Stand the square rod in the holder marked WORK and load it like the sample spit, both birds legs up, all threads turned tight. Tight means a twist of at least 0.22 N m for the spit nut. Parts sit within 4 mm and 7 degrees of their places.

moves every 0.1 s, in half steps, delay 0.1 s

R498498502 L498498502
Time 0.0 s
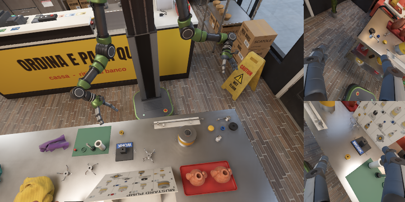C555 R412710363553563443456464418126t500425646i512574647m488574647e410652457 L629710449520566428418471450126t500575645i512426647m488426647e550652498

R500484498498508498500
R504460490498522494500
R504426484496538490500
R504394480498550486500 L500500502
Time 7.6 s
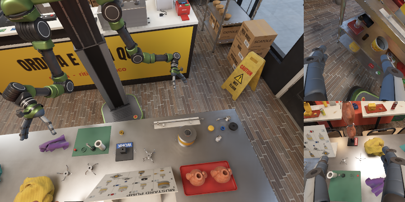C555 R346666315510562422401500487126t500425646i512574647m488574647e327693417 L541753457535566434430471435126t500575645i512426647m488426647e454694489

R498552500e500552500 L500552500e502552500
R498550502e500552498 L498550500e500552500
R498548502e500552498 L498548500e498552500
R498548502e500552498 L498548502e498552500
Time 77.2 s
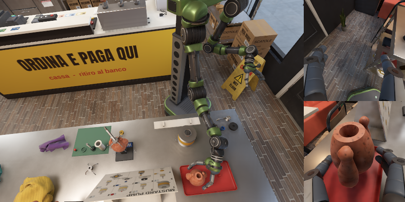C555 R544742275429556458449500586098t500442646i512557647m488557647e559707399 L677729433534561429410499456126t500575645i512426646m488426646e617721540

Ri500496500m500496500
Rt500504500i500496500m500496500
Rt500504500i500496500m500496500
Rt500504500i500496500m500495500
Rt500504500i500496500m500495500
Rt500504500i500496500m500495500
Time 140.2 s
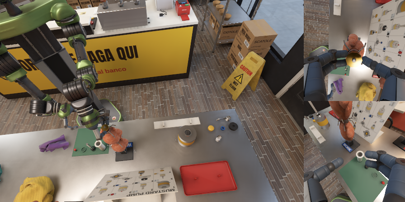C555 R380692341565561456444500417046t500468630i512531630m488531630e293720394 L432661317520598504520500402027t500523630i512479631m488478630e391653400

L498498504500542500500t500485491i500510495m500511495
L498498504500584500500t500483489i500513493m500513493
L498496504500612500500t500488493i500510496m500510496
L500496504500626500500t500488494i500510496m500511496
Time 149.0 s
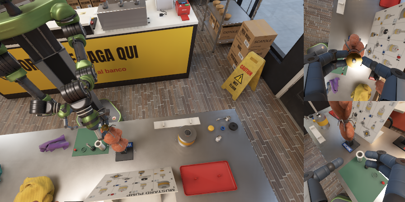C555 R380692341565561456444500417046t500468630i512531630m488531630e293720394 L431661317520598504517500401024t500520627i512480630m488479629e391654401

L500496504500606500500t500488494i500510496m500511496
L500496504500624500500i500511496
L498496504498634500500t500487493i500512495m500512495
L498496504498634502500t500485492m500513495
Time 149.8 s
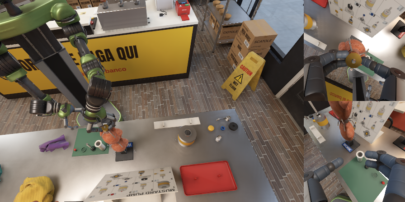C555 R380692341565561456444500417046t500468630i512531630m488531630e292720394 L431661317509598480408501461024t500521628i512480630m488480630e403641404

L498496504500474502500t500502499i500498500m500498500
L500498504500428500500t500503499i500497500m500497500
L498498504500394500500
L498498504500376500500
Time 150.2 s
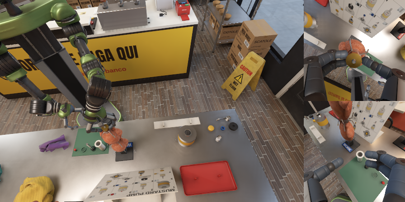C555 R380692341565561456444500417046t500468630i512531630m488531630e292720394 L432661317514598485424501435030t500524628i512477630m488476630e401648404

L498498502498368500500
L498498502498366500500t500502502i500504500m500504501
L498498500498374500500
L498498500498392498500m500504500
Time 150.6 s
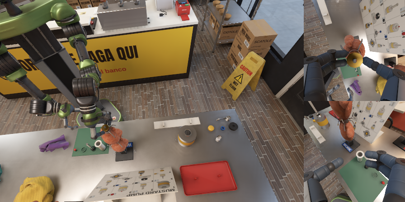C555 R380692341565561456444500417046t500468630i512531630m488531630e292720394 L432661318520598500501500400030t500526629i512480630m488479631e393654402

L500498502500428498500t500494498i500503498m500503498
L498498504500472498500t500485493i500509496m500508496
L498498504500526498500t500479488i500514493m500513493
L498496504500572500500m500514493
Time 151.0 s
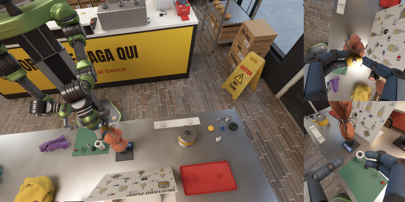C555 R380692341565561456444500417046t500468630i512531630m488531630e293720394 L431661317521598503512500401023t500521627i512482629m488480629e391654401

L500496504500606500500t500483490i500514494m500516493
L500496504500624500500t500484492m500515494
L498496504498634500500t500485493i500512495m500514494
L498496504498634502500t500486493i500511495m500513494
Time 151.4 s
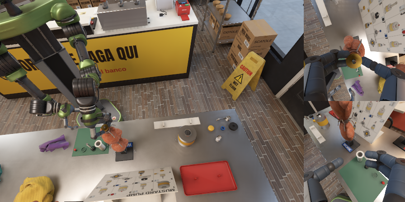C555 R380692341565561456444500417046t500468630i512531630m488531630e292720394 L432661317519598491452501413023t500521628i512482629m488480630e397653404

L498496504498626502500t500487494m500512495
L496496504498610502500t500491496i500507497m500508497
L496496504498572502500t500497499i500502499m500503499
L496496504500530502500t500501500i500499500m500499500
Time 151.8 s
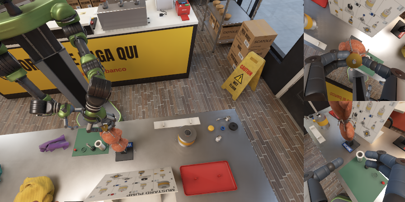C555 R380692341565561456444500417046t500468630i512531630m488531630e292720394 L431661317509598480408501461024t500522628i512482630m488480630e403642404

L498498504500474502500t500502500i500498500m500498500
L500498504500428500500t500503500i500497500m500497500
L498500502500392500500t500502499
L498498502500376500500t500502499m500498499
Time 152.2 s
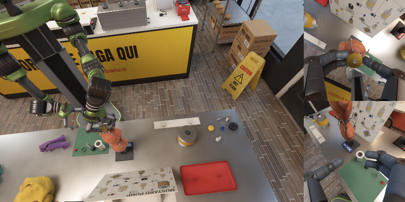C555 R380692341565561456444500417046t500468630i512531630m488531630e292720394 L432661317514598485424501435030t500525628i512479630m488477630e401648404

L496498502498368500500t500500499i500499500m500499500
L498498502498368500500t500497502i500502501m500504501
L498498502498376500500t500497502m500504501
L500496502498392498500t500497501m500504500
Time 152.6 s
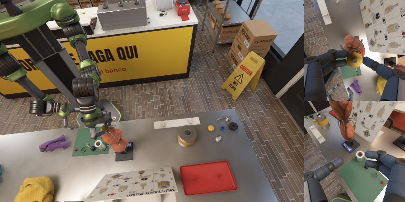C555 R380692341565561456444500417046t500468630i512531630m488531630e292720394 L432661318520598498492500400028t500524629i512479631m488479631e393655402

L500498502500428498500t500500499m500500499
L500498502500470498500t500492495i500507496m500505497
L500498504500526498500t500485491i500512494m500510495
L498498504500572500500t500482490i500514493m500513494
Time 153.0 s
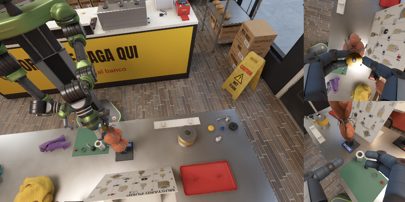C555 R380692341565561456444500417046t500468630i512531630m488531630e293720394 L432661317520598504517500402024t500522628i512480630m488481629e391653401

L498496506500606500500t500484491i500514493
L498496506500624500500t500485492i500515493
L498496504498634500500t500486493i500514493m500510496
L500496504498634502500t500487494i500513494m500509497
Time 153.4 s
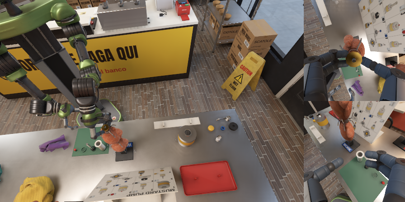C555 R380692341565561456444500417046t500468630i512531630m488531630e292720394 L431661317519598491452501412022t500521627i512480630m488482629e397653404

L498496502498628502500t500488494
L498496504498610502500t500492496i500509496m500506498
L496496504498574502500t500497499i500503499m500502499
L496496504500530502500t500501500i500499500m500499500
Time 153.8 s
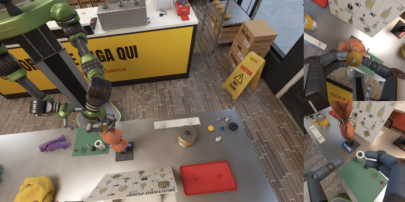C555 R380692341565561456444500417046t500468630i512531630m488531630e292720394 L431661317508598480407501463024t500522628i512479631m488482630e403642404

L498496504500474502500t500502500i500498500m500498500
L500498502500428502500t500503499i500497499m500497499
L498498502500394500500m500497499
L498500502500376500500i500498500
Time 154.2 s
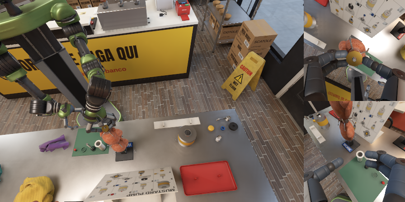C555 R380692341565561456444500417046t500468630i512531630m488531630e292720394 L432661317515598486430501428030t500525627i512476630m488478629e401648404

L498498502498368500500m500499500
L498498502498368500500t500498502i500505500m500503501
L498498502498376500500i500505500
L498498502498392498500t500502502i500500499m500499501
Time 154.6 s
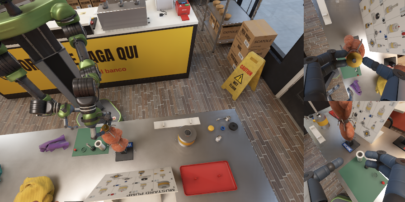C555 R380692341565561456444500417046t500468630i512531630m488531630e292720394 L432661317520598498492500400028t500524629i512479630m488479630e393654402

L500498502500428498500t500496497i500502498m500503498
L498498502500470498500t500487493i500508496m500509496
L498498504500526498500t500481488i500514493m500514493
L498498504500572500500t500484490
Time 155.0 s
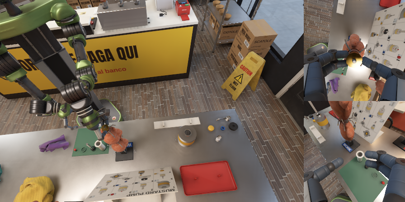C555 R380692341565561456444500417046t500468630i512531630m488531630e293720394 L431661317520598504517500402023t500521627i512480629m488482629e391654401

L500496506500606500500t500483490i500516493m500514494
L500496504500624500500m500513495
L498496504498634500500t500484492
L498496504498634502500
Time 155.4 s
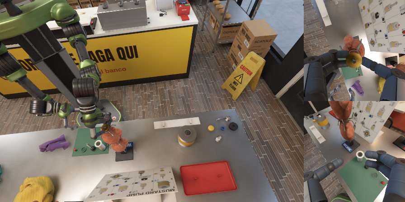C555 R380692341565561456444500417046t500468630i512531630m488531630e292720394 L431661317519598491452501412022t500521627i512480629m488482629e397653404

L498496504498626502500
L496496504498610502500t500489495i500510496m500509497
L496496504498574502500t500497498i500503499m500503499
L496496504500538502500t500501500i500499500m500499500
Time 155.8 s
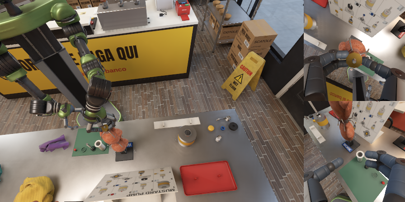C555 R380692341565561456444500417046t500468630i512531630m488531630e292720394 L431661317508598480407500464024t500522628i512480630m488482629e403642404

Lt500502500i500498500m500498500
Lt500502499i500497499m500497499
hold
hold
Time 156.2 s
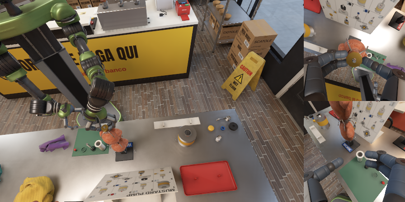C555 R380692341565561456444500417046t500468630i512531630m488531630e292720394 L431661317507598480406500466029t500524627i512477629m488479629e404639404

Lt500499500m500499500
hold
L498498504500480500500
L498498502500446500500
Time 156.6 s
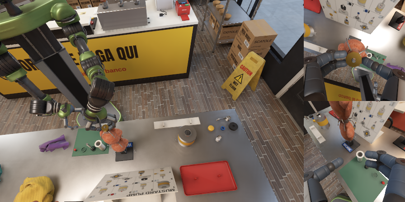C555 R380692341565561456444500417046t500468630i512531630m488531630e292720394 L431661317508598481407500464029t500524627i512476629m488478629e404640404

L498500502500410500500
L500500502498386500500i500499501m500498501
L498498502498372500500t500501501
L498498502498368500500
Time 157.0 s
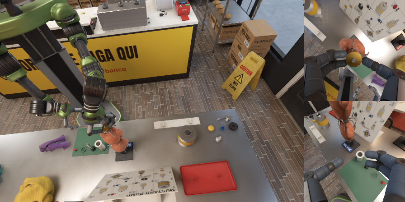C555 R380692341565561456444500417046t500468630i512531630m488531630e292720394 L432661317517598489444500417030t500524627i512476630m488477629e399652404

L498498502498370500500t500503502i500504501m500504501
L500498502498380498500m500504501
L500498502498406498500i500505500
L500496502500442498500t500495499i500502499m500502499
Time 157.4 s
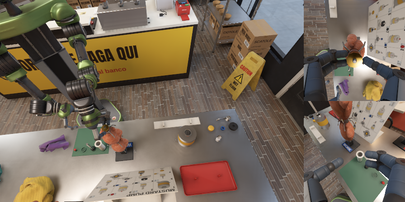C555 R380692341565561456444500417046t500468630i512531630m488531630e293720394 L432661317520598502513500401030t500526629i512479631m488480630e391654401

L500498504500494498500t500486494i500507496m500507496
L498498504500546500500t500481489i500512494m500512494
L498498504500588500500t500484490i500512494m500512494
L498496504500616500500t500485492i500513494m500513494
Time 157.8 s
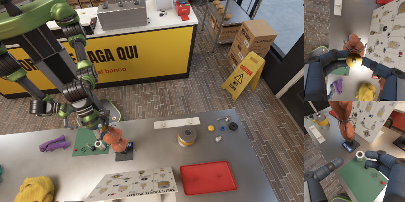C555 R380692341565561456444500417046t500468630i512531630m488531630e293720394 L432661317521598499490501400023t500521627i512481629m488481629e392655402

L498496504500628500500t500485492i500514494m500514494
L498496504498634500500i500513494
L498496504498630502500t500486493m500513495
L498496504498622502500
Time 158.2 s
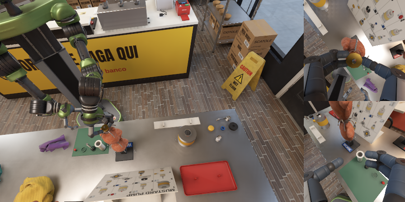C555 R380692341565561456444500417046t500468630i512531630m488531630e292720394 L431661317514598485423501436023t500521627i512481629m488481629e400650404

L496496504498596502500t500493497i500506498m500506498
L496496504498558502500t500500499i500501500m500501500
L496496504500506502500t500501500i500499500m500499500
L498496504500454502500t500502500i500497500m500497500
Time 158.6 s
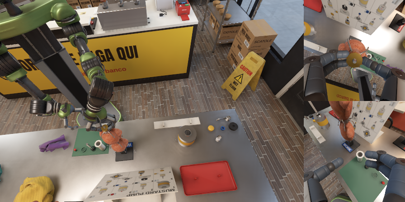C555 R380692341565561456444500417046t500468630i512531630m488531630e292720394 L431661317508598480407500463026t500523628i512480630m488480630e404641404

L500498502500412500500t500502499i500497499m500497499
L500498502500386500500
L498498502500372500500m500499500
L498498502498368500500i500499500
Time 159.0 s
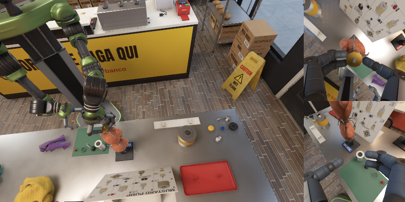C555 R380692341565561456444500417046t500468630i512531630m488531630e292720394 L432661317518598491453501412031t500525627i512478629m488478629e399652404

L498498502498370500500t500498502i500503501m500503501
L498498502498378498500m500503501
L498498502498406498500t500497502m500503501
L498498502498444498500t500498500m500501500
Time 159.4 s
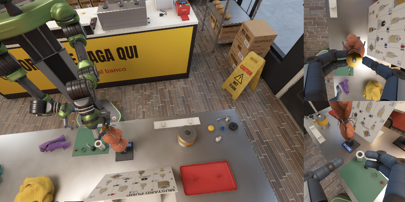C555 R380692341565561456444500417046t500468630i512531630m488531630e292720394 L431661317520598503513500401028t500524629i512479630m488480630e391654401

L500498504500494498500t500490494i500507496m500507496
L500498504500546498500t500483489i500512494m500513493
L500498504500588500500t500483489i500512494m500514493
L498496504500614500500t500486493i500510496m500512495
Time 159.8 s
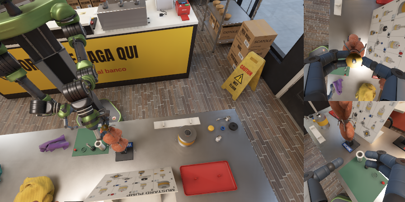C555 R380692341565561456444500417046t500468630i512531630m488531630e293720394 L432662317521598500499500400023t500521627i512482629m488480629e392655402

L498496504500628500500t500488494m500512496
L498496504498634500500t500486493i500510496m500513495
L498496504498632502500t500485491i500512495m500514494
L498496504498624502500t500485492i500511495
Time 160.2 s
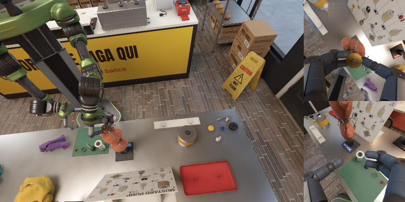C555 R380692341565561456444500417046t500468630i512531630m488531630e292720394 L431662317514598484423501436023t500521627i512482629m488481629e400650404

L496496504498596502500t500492497i500506498m500507498
L496496504498558502500t500500501i500500501m500501500
L496496504500506502500t500501500i500498500m500499500
L498496504500454502500t500502499i500497500m500497500
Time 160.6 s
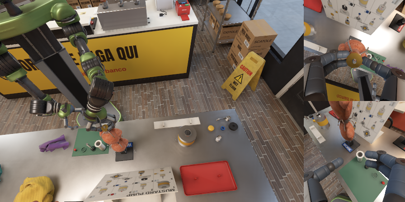C555 R380692341565561456444500417046t500468630i512531630m488531630e292720394 L431661317508598480407500463026t500524629i512481630m488479630e404641404

L498498502500412500500t500502499i500497499m500497500
L500498502500384500500
L498498502500372500500
L498498502498366500500t500499500
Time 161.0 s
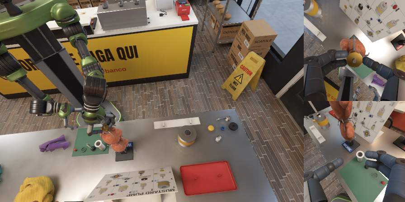C555 R380692341565561456444500417046t500468630i512531630m488531630e292720394 L432661317517598489444501417031t500525628i512478629m488477630e399652404

L498498502498370500500t500497501i500503501m500504500
L500498502498378498500
L500498502498406498500t500497501
L498498502498444498500t500497499i500502499m500501499
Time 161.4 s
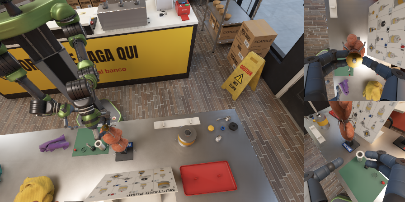C555 R380692341565561456444500417046t500468630i512531630m488531630e292720394 L432661317520598503513500401027t500523629i512479631m488480630e391654401

L500498504500494498500t500490494i500507496m500506497
L498498504500546500500t500487493i500510495m500508496
L500498504500588500500t500489494
L500496504500616500500t500488494i500512495m500509497
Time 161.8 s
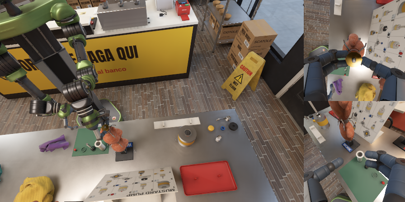C555 R380692341565561456444500417046t500468630i512531630m488531630e293720394 L431662317521598500499500400023t500521628i512479630m488481629e392655402

L500496506500628500500t500487494
L498496504500634500500t500486492i500513494m500510496
L498496504498632502500
L498496504498624502500t500487493m500509496
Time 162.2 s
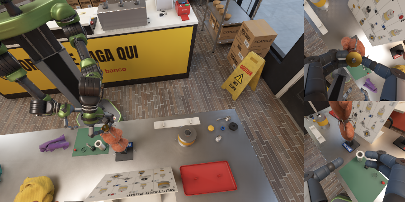C555 R380692341565561456444500417046t500468630i512531630m488531630e292720394 L431662317516598486430502429023t500521627i512480630m488482629e400650404

L496496504498598504500t500494497i500507497m500505498
L496496504498560502500t500500501i500501500m500501500
L496496504498506502500t500501500i500499500m500499500
L498498504500454500500t500502499i500497500m500497500
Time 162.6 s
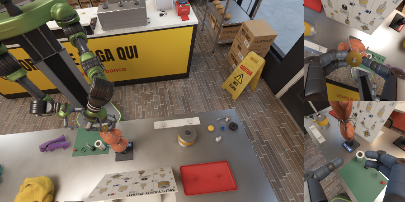C555 R380692341565561456444500417046t500468630i512531630m488531630e292720394 L431661317508598480407500463025t500523629i512479631m488481630e404641404

L498498502500412500500t500503499i500497500m500496500
L498498502500386500500
L498498502498372500500
L498498502498366500500i500499500m500498500
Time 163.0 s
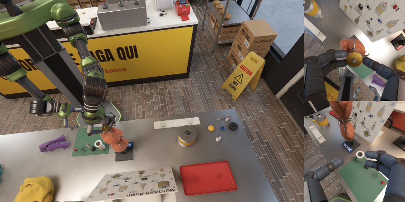C555 R380692341565561456444500417046t500468630i512531630m488531630e292720394 L432661317518598489444501417031t500525628i512476631m488478630e399652404

L498498502498370500500t500497502i500505500m500503501
L500498502498378500500
L500498502498406500500t500501501i500500499m500499501
L500498502498444498500t500496497i500502498m500502498
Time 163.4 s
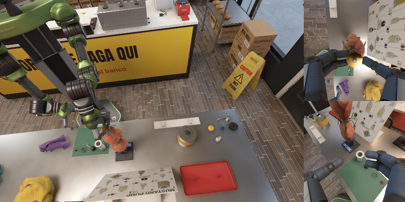C555 R380692341565561456444500417046t500468630i512531630m488531630e293720394 L432661318520598503518500402029t500525629i512478630m488478631e391654401

L500498502500494498500t500488493i500508496m500508496
L498498504500546498500t500486492i500510496m500510495
L498498504500588500500t500492496i500508497m500506498
L498496504500616500500t500491495i500509496m500507497
